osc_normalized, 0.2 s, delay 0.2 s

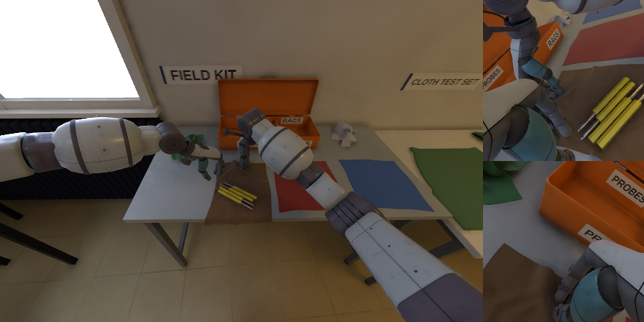R 775 -12 844, -39 1 -92, 92 1 -39, 5, tips 22 45 153, 30 71 155, 6 71 154. L 677 122 883, -9 -3 -100, -64 77 4, 22, tips 21 -37 153, 30 -79 155, 6 -79 154. Base. Head 0 45. Camera 195 0 1448, 71 0 -71, 0 -100 0

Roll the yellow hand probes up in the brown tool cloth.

[0.000, 0.000, 0.000, 0.000, 0.000, 0.000, 0.85, 0.000, 0.000, 0.000, 0.000, 0.000, 0.000, 0.000, 0.000, 0.000, -0.130, -0.040, -0.001, -0.019, -0.032, -0.114, 0.53, -0.002, 0.009, 0.000, 0.000, 0.000, 0.000, 0.000, -0.010, 0.000, 0.000, 0.000, 0.000, 0.000, 0.000]
